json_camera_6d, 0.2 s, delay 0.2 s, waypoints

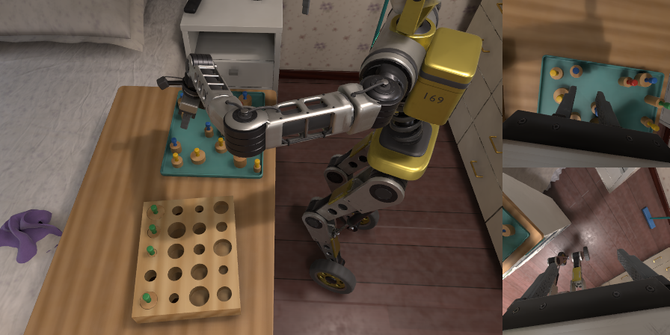R 205 -555 1247, 1 59 80, 46 -72 53, 110. L -192 -143 1105, -30 54 79, 12 -80 59, 36. Base. Camera 923, -1 -60 -80
{"right": {"position": [0.205, -0.555, 1.247], "rotation": [-0.888, -0.366, 0.277, 0.459, -0.716, 0.526], "gripper": 0.110}, "left": {"position": [-0.192, -0.143, 1.105], "rotation": [-0.946, -0.273, -0.174, 0.121, -0.797, 0.592], "gripper": 0.036}, "base": [0.000, 0.000, 0.000]}

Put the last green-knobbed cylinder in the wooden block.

{"right": {"position": [0.205, -0.555, 1.247], "rotation": [-0.888, -0.366, 0.277, 0.459, -0.716, 0.526], "gripper": 0.110}, "left": {"position": [-0.182, -0.227, 1.168], "rotation": [-0.907, -0.415, -0.069, 0.309, -0.768, 0.561], "gripper": 0.036}, "base": [0.000, 0.000, 0.000]}
